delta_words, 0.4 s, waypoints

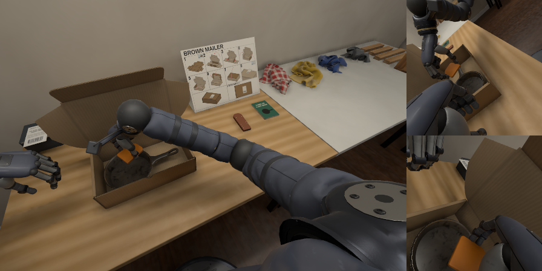R -247 457 344, 1 100 0, -81 1 58, 51, tips 15 11 124, 23 76 125, 6 77 125, -10 43 56, -22 42 51. L -431 438 208, 0 100 0, -92 0 -40, 33, tips 14 -23 124, 20 -71 125, 4 -71 125, -13 -72 122, -28 -74 109. Base. Head -26 48. Camera 1381, 0 74 67, 100 0 0

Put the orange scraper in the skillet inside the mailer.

R left 28 down 72 near 2 ccw 2 close 15t501519498i500491499m500493498r500499500l501499500 L right 1 open 1t500500500m500500500l500500500 B500500500
